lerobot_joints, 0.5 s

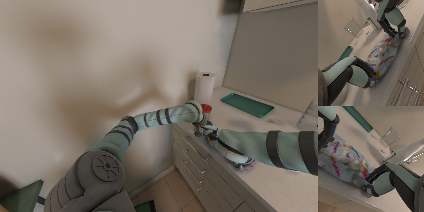R joints 123 15 -109 93 -125 89 -74, 475 54 928, 0 0 -100, 89 -46 0, 12, tips 13 28 104, 18 51 106, 3 54 106. L joints 46 58 -30 115 84 -85 45, 509 196 929, 0 0 -100, -84 54 0, 10, tips 13 -30 105, 19 -51 106, 3 -54 105. Torso joints 228. Base. Head 48 28. Camera 132 70 1372, 51 66 -55, 74 -67 -11
{"right_j1.pos": 122.9, "right_j2.pos": 15.1, "right_j3.pos": -109.4, "right_j4.pos": 93.1, "right_j5.pos": -124.5, "right_j6.pos": 89.1, "right_j7.pos": -74.4, "right_grip.pos": 15, "right_thumb_x.pos": 13.1, "right_thumb_y.pos": 27.7, "right_thumb_z.pos": 103.9, "right_index_x.pos": 17.7, "right_index_y.pos": 50.7, "right_index_z.pos": 105.9, "right_middle_x.pos": 3.2, "right_middle_y.pos": 54.4, "right_middle_z.pos": 106.0, "left_j1.pos": 45.8, "left_j2.pos": 58.1, "left_j3.pos": -30.1, "left_j4.pos": 114.6, "left_j5.pos": 84.4, "left_j6.pos": -85.0, "left_j7.pos": 44.5, "left_grip.pos": 12, "left_thumb_x.pos": 12.7, "left_thumb_y.pos": -30.3, "left_thumb_z.pos": 104.9, "left_index_x.pos": 18.5, "left_index_y.pos": -51.2, "left_index_z.pos": 105.6, "left_middle_x.pos": 3.4, "left_middle_y.pos": -53.7, "left_middle_z.pos": 105.5, "t1.pos": 228.2, "forward.pos": 0.0, "left.pos": 0.0, "turn_left.pos": 0.0, "pan.pos": 48.2, "tilt.pos": 28.1}

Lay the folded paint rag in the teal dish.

{"right_j1.pos": 127.2, "right_j2.pos": 17.2, "right_j3.pos": -107.3, "right_j4.pos": 95.7, "right_j5.pos": -121.6, "right_j6.pos": 91.3, "right_j7.pos": -76.2, "right_grip.pos": 46, "right_thumb_x.pos": 13.1, "right_thumb_y.pos": 14.5, "right_thumb_z.pos": 104.2, "right_index_x.pos": 17.9, "right_index_y.pos": 63.8, "right_index_z.pos": 104.9, "right_middle_x.pos": 3.8, "right_middle_y.pos": 63.6, "right_middle_z.pos": 105.8, "left_j1.pos": 48.9, "left_j2.pos": 61.9, "left_j3.pos": -29.1, "left_j4.pos": 117.7, "left_j5.pos": 90.2, "left_j6.pos": -87.8, "left_j7.pos": 48.2, "left_grip.pos": 45, "left_thumb_x.pos": 13.1, "left_thumb_y.pos": -14.3, "left_thumb_z.pos": 104.4, "left_index_x.pos": 17.8, "left_index_y.pos": -64.4, "left_index_z.pos": 105.2, "left_middle_x.pos": 3.7, "left_middle_y.pos": -63.4, "left_middle_z.pos": 105.3, "t1.pos": 228.3, "forward.pos": 0.0, "left.pos": 0.0, "turn_left.pos": 0.0, "pan.pos": 48.1, "tilt.pos": 28.0}
